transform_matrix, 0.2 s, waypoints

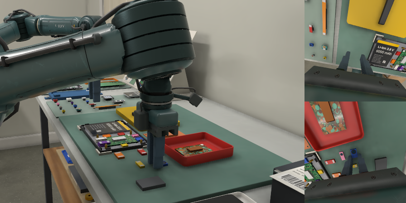R 425 -139 27, 0 0 -100, 0 -100 0, 16. L 399 241 84, 0 0 -100, 0 -100 0, 32. Base. Camera 118 -780 341, 41 88 -25, 91 -42 2
right matrix: 1.000 0.003 -0.003 0.425 0.003 -1.000 -0.005 -0.139 -0.003 0.005 -1.000 0.027; gripper: 0.016
left matrix: 1.000 0.001 -0.001 0.399 0.001 -1.000 -0.003 0.241 -0.001 0.003 -1.000 0.084; gripper: 0.032
base: 0.000 0.000 0.000

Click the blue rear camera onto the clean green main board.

right matrix: 1.000 0.003 -0.002 0.425 0.003 -1.000 -0.005 -0.138 -0.002 0.005 -1.000 0.040; gripper: 0.000
left matrix: 1.000 0.002 -0.003 0.399 0.002 -1.000 -0.004 0.241 -0.003 0.004 -1.000 0.084
